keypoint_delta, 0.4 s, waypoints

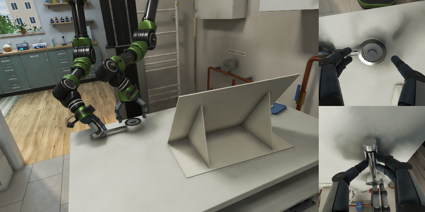R -286 458 739, 44 88 17, -37 0 93, 16, tips 0 -17 144, 12 18 146, -12 15 145. L -157 420 792, 0 100 0, 99 0 16, 91, tips 0 55 145, 12 -54 146, -12 -54 146. Base. Camera 480, -3 43 90, 100 8 0

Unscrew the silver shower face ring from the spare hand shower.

R500500500494500514506500487t500513495i500487496m500491497 L500519500497500476503501523t500500500i500500500m500500500 B500500500
